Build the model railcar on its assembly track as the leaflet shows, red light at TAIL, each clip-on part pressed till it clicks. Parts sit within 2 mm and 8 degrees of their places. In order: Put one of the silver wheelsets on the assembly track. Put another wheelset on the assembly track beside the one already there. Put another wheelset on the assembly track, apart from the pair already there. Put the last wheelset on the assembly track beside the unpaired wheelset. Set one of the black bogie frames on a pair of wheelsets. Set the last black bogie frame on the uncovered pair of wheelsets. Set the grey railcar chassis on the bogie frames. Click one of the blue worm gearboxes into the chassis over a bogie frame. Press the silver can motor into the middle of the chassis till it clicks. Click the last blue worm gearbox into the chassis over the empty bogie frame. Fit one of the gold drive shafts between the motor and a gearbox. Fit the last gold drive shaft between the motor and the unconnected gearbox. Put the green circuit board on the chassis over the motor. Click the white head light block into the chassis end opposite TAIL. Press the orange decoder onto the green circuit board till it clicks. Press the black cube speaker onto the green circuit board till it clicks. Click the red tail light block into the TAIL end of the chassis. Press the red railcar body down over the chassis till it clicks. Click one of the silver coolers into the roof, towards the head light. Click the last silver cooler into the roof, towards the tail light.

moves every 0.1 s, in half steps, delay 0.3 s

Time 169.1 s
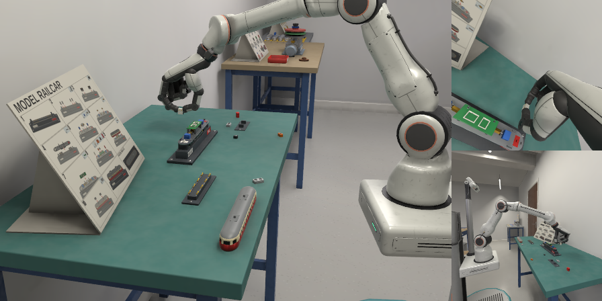C520 R465599621499600500403499524001t524549654i526582657m509562591r486559581l469559573e586513566

R514498394
R514506396
R515516402498500500500
R512524414
R510528443
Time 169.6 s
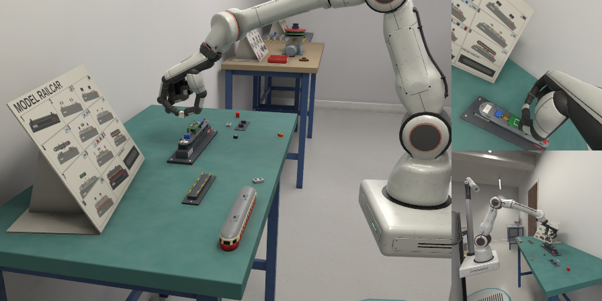C520 R469596590500600501403499526002t524549654i526582657m509564589r485560579l468560572e598506552

R506528467498500498500
R503518488
hold
hold
hold
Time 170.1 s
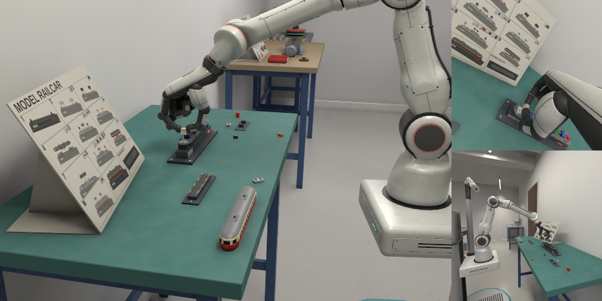C520 R471602574500600501403499526002t524549654i526582657m509564589r485560579l468560572e600504548

hold
hold
R502500504
hold
hold
hold
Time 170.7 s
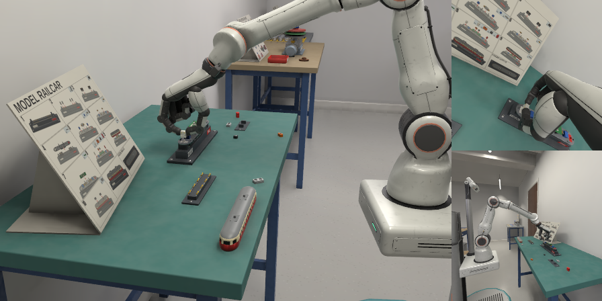C520 R471603573500600500403500526002t524549654i526582657m509564589r485560579l468560572e600505548

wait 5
R502504500
R502508502
R502512502
R502510500
R502508500
R502504500
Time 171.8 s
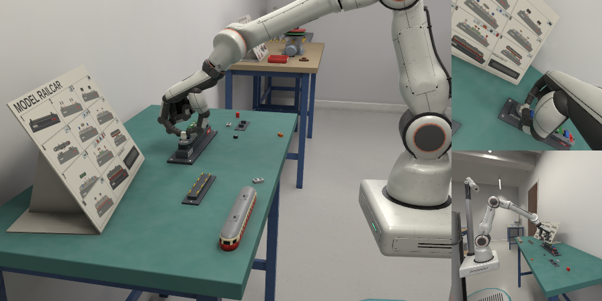C520 R471605574500600500403500526002t524549654i526582657m509564589r485560579l468560572e599505549

hold
R502500500
hold
hold
R502502502t502511496i502489495m500499502r500500501l501499502
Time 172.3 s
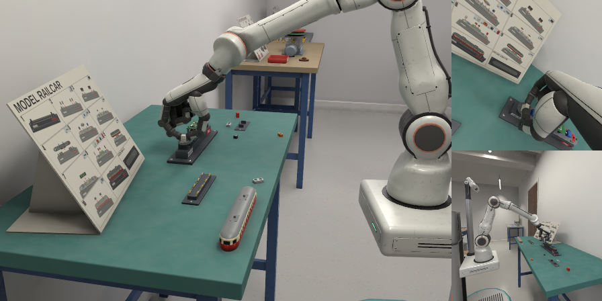C520 R471606574500600500403500526002t524549654i526582657m509564589r485560579l468560572e599505549

Rt503518492i503483491r500500502
R504506502t503521489i504480488m500500501r500501501l501499501
R504510500500502500500t503522489i503479488m500501499r500501499
R504514502l500500499
R504518502
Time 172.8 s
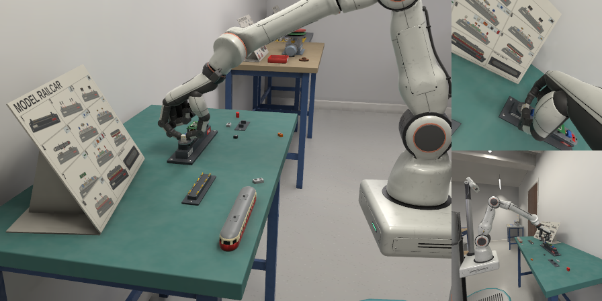C520 R471607574500600500403500526001t525550654i527581656m509563591r486560580l469559573e599505549

R506522501m500500499
R506524501
R506526501
R506528501
hold
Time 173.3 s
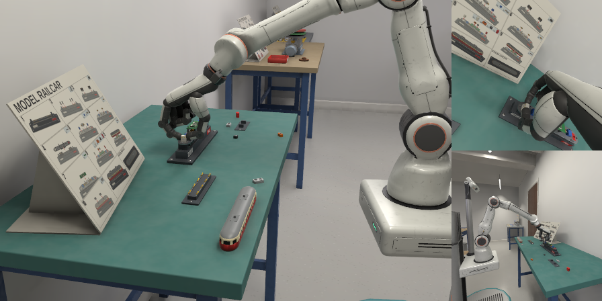C520 R472607574499600500404499527001t525550653i528581656m509564590r486561580l468559573e599505549

R506528499
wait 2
R504520500
R502512500
R500506500
R500504500
R500502500
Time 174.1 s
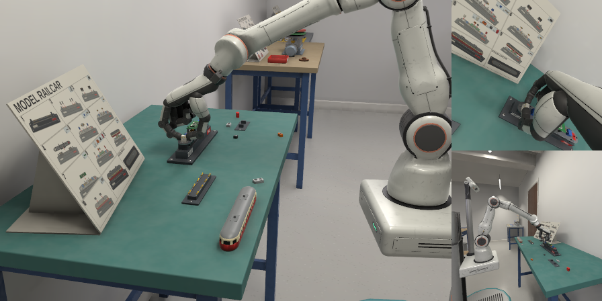C520 R472607574499600500404499527001t525550653i528581656m509564589r486561580l468559573e599505549

Rt502517493i502483491
Rt500506498i500494497
R502502500t500499500i499500500
Rt500498500i498502500
Rt500498500i500502500
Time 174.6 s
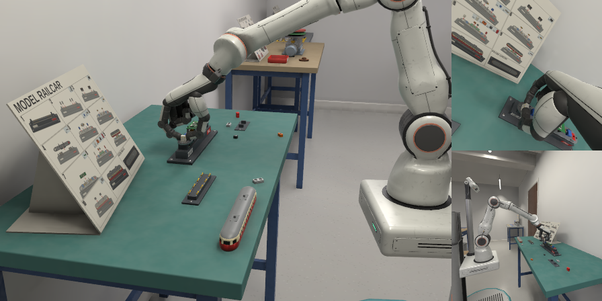C520 R471607574500600500404500527001t526550654i529581657m509564589r486561580l468559573e599505549

Rt500498500i500503500
Rt500497500i500503500
Ri500503500
Rt500499500i499503500m500499505r500499502l501498503
Rm500499508r501495505l501497504
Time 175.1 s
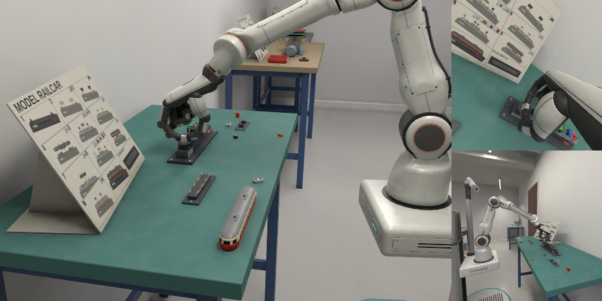C520 R472607574500600500404500527006t525547654i527584657m509564589r486561580l468559573e599505549

R500496500t499501501i498502500m500499508r500497509l501498508
R500486500m499500509r500499505l501499507
R504474502m499499508r500500504l501499505
R519468512500496500500m500499507r500500503l501499504
R537472526500492500500m500500503r500499504
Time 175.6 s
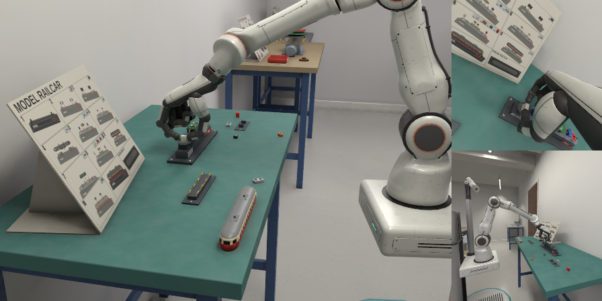C520 R471607574500600500404500527008t525545654i526588657m509563597r486557587l469556579e598505549

R561480543500486500500m500500502
R577484556500480500500r500500503l500500501
R588488565498478500500
R590492566498476498500
R592496566500476498500
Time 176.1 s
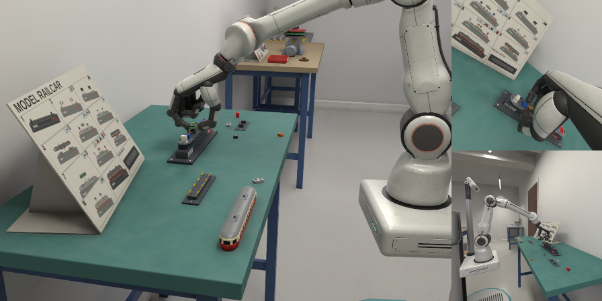C520 R481601581500600501402500519008t524546655i525589657m509562605r486556592l470555584e606503548

R590498564500478498500
R588502565498478496500
R590504566500476496500
R590506564500476496500
R590508564500476496500
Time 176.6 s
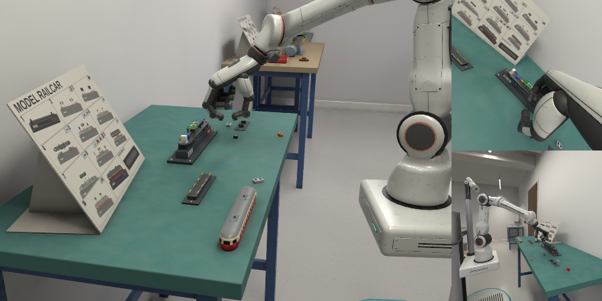C520 R507599600498600500400498495008t524546655i525589657m509562605r486557593l470555584e618501548

R590510566499476494500
R588514563497478494500
R583518559497478494500
R575522554500480496500
R553526538500488496500
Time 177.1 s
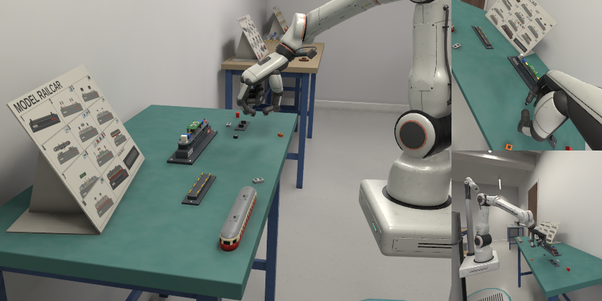C520 R530601617498600500404498473008t524546655i525589657m509562605r486557593l470555584e618502552

R533526522
R515518510
hold
hold
R500498498500498498500
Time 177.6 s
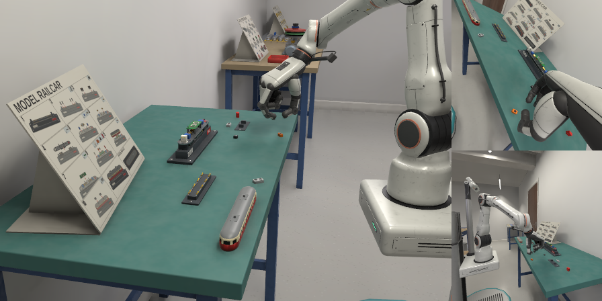C520 R543607627499600500407499464008t524546655i525589657m509562605r486557593l470555584e616503559

hold
hold
R502500500
hold
hold
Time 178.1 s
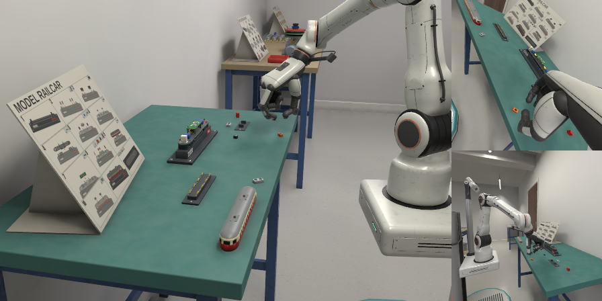C520 R543607627500600500407500463008t524546655i525589657m509562605r486557593l470555584e616503560

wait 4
R503512490
R504526483
R503536488
R502536496
R502532498
R502524498
R500518498
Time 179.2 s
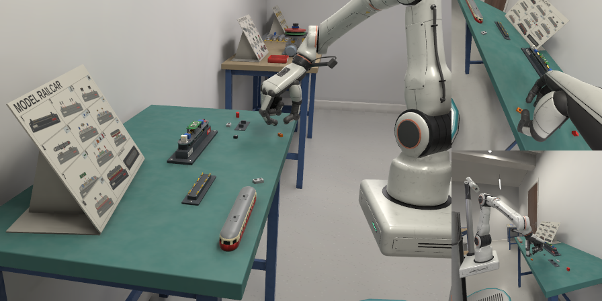C520 R543612625500600500407500463008t524546655i525589657m509562605r486557593l470555584e616503560

R500514500
R500508500
R502504500
hold
hold
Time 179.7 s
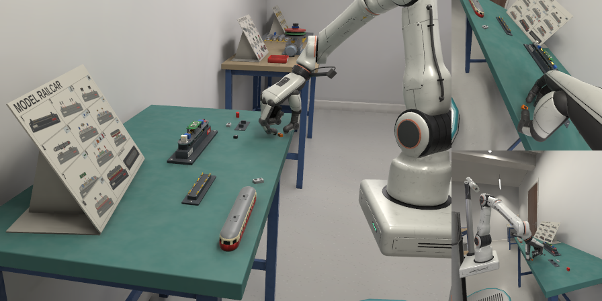C520 R543619625500600500407500463008t524546655i525589657m509562605r486557593l470555584e614504563

hold
Rt500505500i500495500
hold
Ri500495500
Rt500503500i500495500
Ri501495500
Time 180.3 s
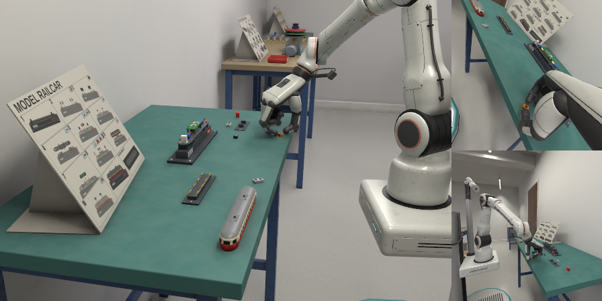C520 R543619625500600500407500463003t524549655i525585657m509561605r486557593l470555584e614504563

R500500498t500503500i501494500
Rt500504500i501494500
Ri500494500
Rt500500499i500498499
Rt501502498i501497497m500500498r500501498l501501498
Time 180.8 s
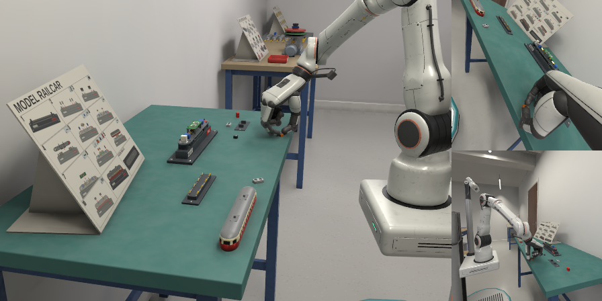C520 R543619625500600500407500463000t524553655i526579658m509561605r486557593l470555584e614504563

R500496500t501503497m500500496r500500496l501501496
R500490500t501505498i501495498m500500495r500500496
R498476498502502500500i500495498m500500495r500500496l500500496
R491458495500506500500t500506498m500500495r500500496l500501497
R470444485500514500500t501507497i501494497m500500496r500500496l500501497
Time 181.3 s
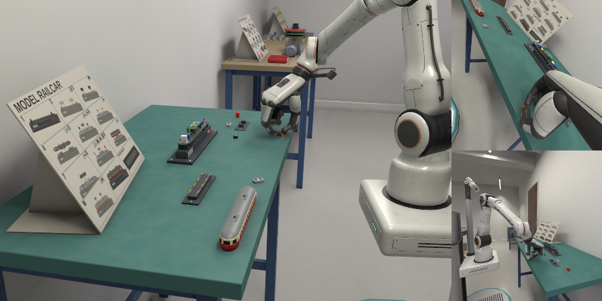C520 R543618625500600500407500463000t525552655i527578657m509562602r486557590l470556581e614504563

R445438476500522500500m500500496r499501496l501501497
R424444466500524500500m500500496r499501496l501501497
R413454460500526502500
R404464456502526502500m500500496r500501497l500501497
R403472457502526502500
